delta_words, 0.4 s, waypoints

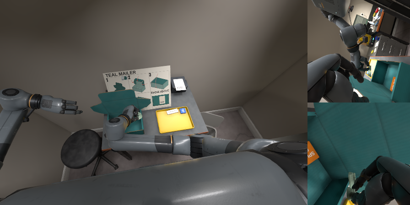R -101 619 300, 47 87 17, -21 -8 97, 0, tips 17 36 123, 24 54 125, 6 45 64, -14 43 57. L -391 520 292, 44 81 39, -88 32 35, 17, tips 17 -23 123, 26 -69 125, 6 -44 75, -13 -40 67. Base. Head -9 57. Camera 1615, 0 84 54, 100 0 0

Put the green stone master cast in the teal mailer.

R left 47 down 59 near 3 ccw 1 tipleft 2 open 1t503514495i499486494m500500499r500499500 L right 0t500500500i500500500m500500500r500500499 B500500500 E501500
